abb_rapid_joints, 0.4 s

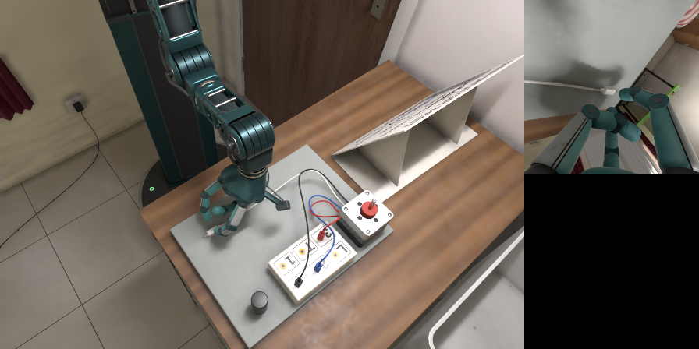R joints -6 17 91 1 -108 84, 489 -44 905, 14 -61 -78, 18 -76 63, 32, tips 0 29 107, 19 11 152, -19 11 152. Torso joints 763. Base. Camera 820 -107 1607, -48 24 -84, 41 91 2
MoveAbsJ [-6.3,16.8,91.3,1.3,-108.4,83.7], vmax, fine, tool0;
g_MoveTo 32.2;
Set_thumb [0.0,29.2,106.7];
Set_index [19.1,11.0,152.1];
Set_middle [-19.1,11.0,152.1];
Set_torso [762.7];
Set_base [0.0,0.0,0.0];

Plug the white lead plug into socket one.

MoveAbsJ [-6.2,16.6,90.5,1.4,-107.4,83.8], vmax, fine, tool0;
g_MoveTo 32.3;
Set_index [19.2,10.7,152.2];
Set_middle [-19.2,10.7,152.2];
